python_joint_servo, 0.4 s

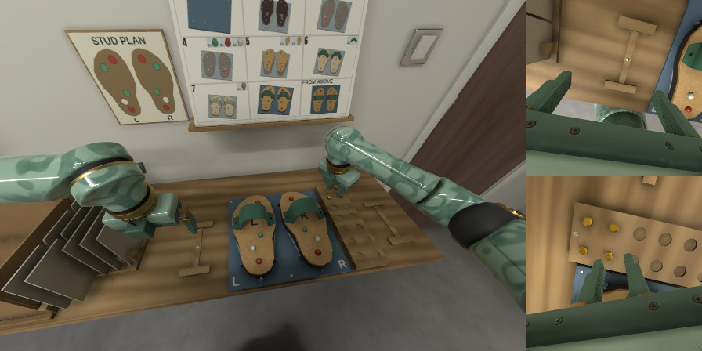R joints 74 33 -63 87 100 -131 -32, 577 -240 71, 13 -21 -97, -84 -55 1, 28. L joints 109 59 -100 137 -128 101 56, 386 221 138, 14 1 -99, 15 -99 1, 110. Torso joints 275. Base. Head 0 43. Camera 175 0 508, 74 0 -68, 0 -100 0
right.servo_j([1.287, 0.568, -1.099, 1.521, 1.749, -2.279, -0.552])
right.gripper.move(0.028)
left.servo_j([1.906, 1.027, -1.750, 2.398, -2.236, 1.763, 0.977])
left.gripper.move(0.110)
torso.move(0.275)
base.move(0.000, 0.000, 0.000)
head.move(0.000, 0.743)

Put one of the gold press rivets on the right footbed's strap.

right.servo_j([1.241, 0.521, -1.083, 1.431, 1.614, -2.188, -0.654])
left.servo_j([1.906, 1.028, -1.750, 2.397, -2.235, 1.763, 0.976])
head.move(-0.002, 0.743)
